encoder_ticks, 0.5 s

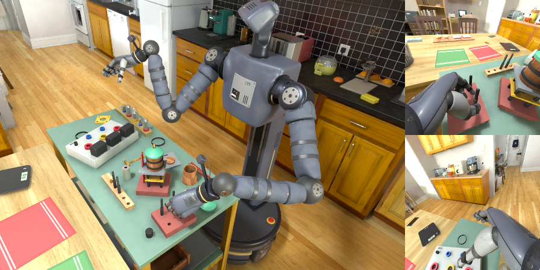R joints 42 5 34 130 -14 -108 43, 498 -460 1040, 72 15 -68, 21 -98 0, 96, tips 15 -12 123, 21 106 124, 4 106 125, -13 107 122, -28 104 102. L joints 27 41 -29 102 60 -56 42, 562 155 809, -6 -63 -77, -100 3 5, 14, tips 15 -26 124, 15 -67 126, 6 -43 73, -10 -40 65, -22 -39 59. Torso joints 611. Base. Camera 912 701 1547, -53 -63 -57, -79 61 6
2524,2109,2434,3522,1889,816,2536,96,15,-12,123,21,106,124,4,106,125,-13,107,122,-28,104,102,2352,2517,1718,3212,2736,1413,2522,14,15,-26,124,15,-67,126,6,-43,73,-10,-40,65,-22,-39,59,611,0,0,2048

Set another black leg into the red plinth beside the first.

2524,2109,2435,3522,1890,816,2536,96,15,-12,123,21,106,124,4,106,125,-13,107,122,-28,104,102,2392,2537,1732,3277,2734,1345,2583,15,15,-26,124,15,-68,126,6,-43,74,-10,-40,66,-22,-39,59,611,0,0,2048
